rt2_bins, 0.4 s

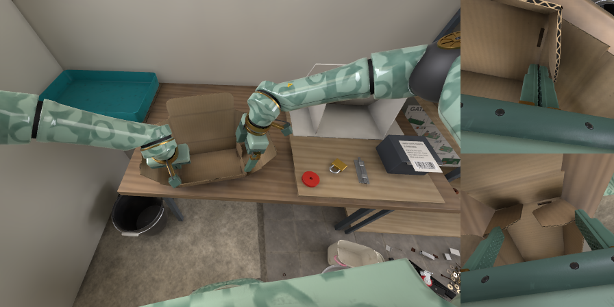R 497 -109 78, 2 21 -98, -100 -4 -3, 101. L 511 110 36, 29 -1 -96, -1 100 -2, 2. Base. Head -9 54. Camera 144 -11 584, 58 -9 -81, -15 -99 0

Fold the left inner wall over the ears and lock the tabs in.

0 137 128 125 127 137 127 22 128 127 130 127 127 128 238 128 128 128 128 128
